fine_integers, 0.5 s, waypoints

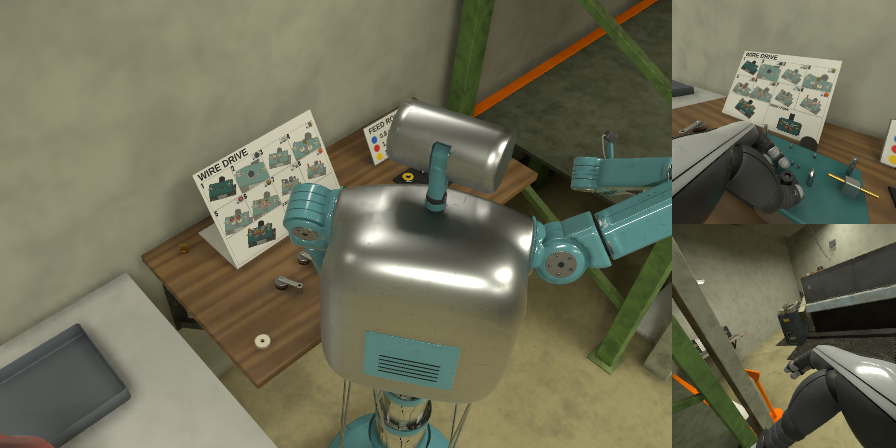R 394 -465 422, 80 -30 -52, -38 -92 -4, 96, tips 15 -12 123, 21 106 124, 4 106 125. L 453 130 98, 73 13 -67, 17 -99 0, 16, tips 15 -25 124, 15 -69 126, 7 -43 74. Base. Camera -844 -10 1461, 66 15 -73, 22 -98 0
39385,-46466,42192,25577,-5315,14466,9600,1502,-1200,12308,2122,10563,12425,404,10632,12533,45322,13031,9793,-28002,-2383,-12416,1570,1502,-2545,12411,1464,-6913,12556,659,-4317,7357,0,0,0

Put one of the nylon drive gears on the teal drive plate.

39348,-46439,42237,25573,-5312,14469,9600,1500,-1198,12309,2123,10560,12426,403,10630,12534,45265,13134,13348,-28002,-2391,-12438,1641,1528,-2595,12412,1445,-6850,12574,648,-4276,7348,3,3,-3
